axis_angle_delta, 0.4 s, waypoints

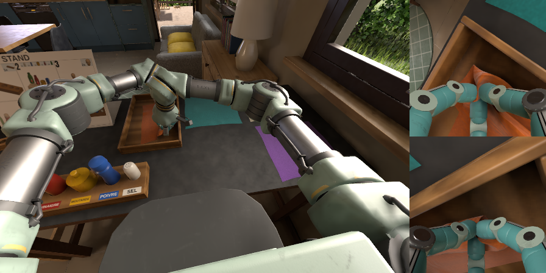R 555 68 33, 24 17 -96, -48 88 3, 1, tips 0 -9 144, 6 2 144, -10 4 145. L 764 66 36, 56 -8 -83, -43 -88 -20, 2, tips 0 10 144, 7 -4 144, -8 -4 143. Base. Head -10 48. Camera 105 -13 472, 65 -12 -75, -17 -98 0

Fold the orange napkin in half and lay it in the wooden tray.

right position: 0.0 0.0 0.0; rotation: -0.31 0.95 0.04 0.1; gripper: 3.4; thumb: 0.0 -1.7 0.2; index: 1.7 1.1 0.3; middle: -1.3 0.9 0.2
left position: 0.0 0.0 0.0; rotation: -0.80 -0.56 0.23 0.1; gripper: 3.4; thumb: 0.0 1.6 0.3; index: 1.6 -0.9 0.3; middle: -1.4 -0.9 0.4
base: 0.0 0.0 0.0
head: -0.1 0.0
